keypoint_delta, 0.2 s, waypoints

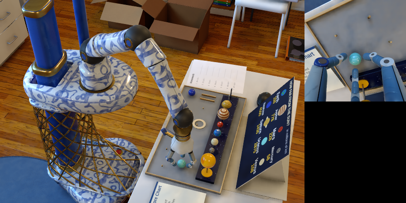R 84 1330 1045, 1 100 1, 94 -1 35, 46, tips 0 -31 147, 27 15 147, -27 15 147. Camera 1378, -2 69 72, 100 3 0

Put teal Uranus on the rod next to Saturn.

R500512501496501497504501500t500500500i501500500m500500500
